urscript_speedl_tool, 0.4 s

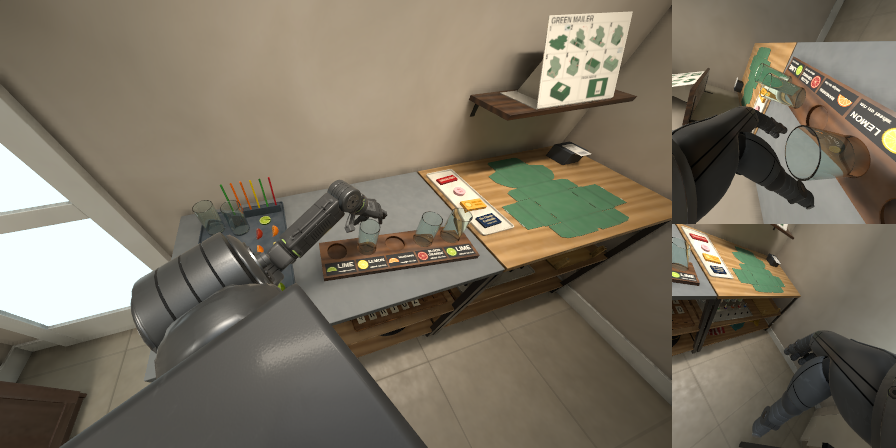R 507 277 -161, 0 100 0, 76 0 64, 81, tips 13 -10 103, 18 89 104, 3 90 105, -11 90 102, -24 88 86. L 108 558 511, -5 94 34, -99 0 -16, 78, tips 12 7 104, 20 -82 106, 5 -85 106, -9 -36 47, -18 -35 43. Base. Head 50 48. Camera 1586, 0 74 67, 100 0 0

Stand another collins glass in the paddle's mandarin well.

speedl(in_tool([0.001, -0.001, -0.001, 0.00, 0.00, 0.00]), a=5) # right
rq_move(0) # right
set_thumb([0.000, 0.000, 0.000]) # right
set_index([0.000, 0.000, 0.000]) # right
set_middle([0.000, 0.000, 0.000]) # right
set_ring([0.000, 0.000, 0.000]) # right
set_little([0.000, 0.000, 0.000]) # right
speedl(in_tool([-0.098, 0.238, 0.011, -0.21, 0.00, -0.59]), a=5) # left
rq_move(0) # left
set_thumb([0.000, 0.007, -0.002]) # left
set_index([0.000, -0.008, -0.002]) # left
set_middle([0.000, -0.012, 0.000]) # left
set_ring([0.000, 0.004, 0.016]) # left
set_little([0.001, 0.006, 0.016]) # left
set_base([0.000, 0.000, 0.000])
set_head([0.00, 0.00])
